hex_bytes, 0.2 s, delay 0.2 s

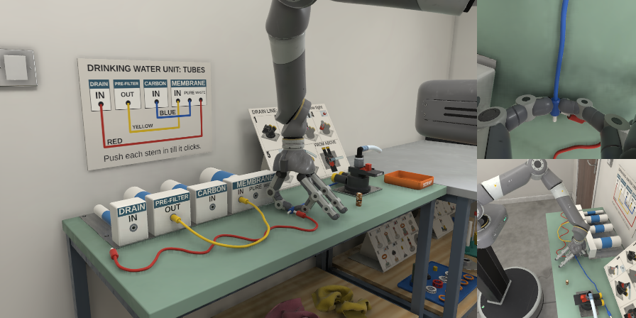R 151 353 966, 2 100 -7, 84 -6 -54, 6, tips 0 -17 157, 30 128 154, 0 12 159, -30 126 156. Camera 356, 0 21 98, 100 1 0

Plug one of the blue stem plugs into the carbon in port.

7E384079A8017FF80EFFF800800800800800800800800800800800800
